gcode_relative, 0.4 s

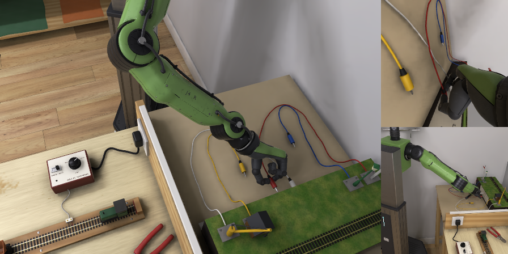R 414 -584 41, 37 -62 -69, 84 54 -4, 3, tips 17 33 107, 19 57 109, 7 45 63, -11 43 56. Base. Camera 198 -984 841, -3 56 -83, 98 16 7

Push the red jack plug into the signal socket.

G91 G1 X0.7 Y-1.8 Z0.4 A-0.2 B-0.3 C-0.2 S0.0
